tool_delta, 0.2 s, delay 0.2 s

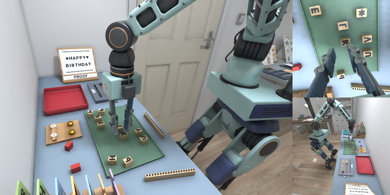R -49 351 428, 1 100 0, 83 -1 56, 30. Base. Camera 427, 4 48 87, 100 -9 0

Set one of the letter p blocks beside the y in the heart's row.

R410478506500499496499 B500500500
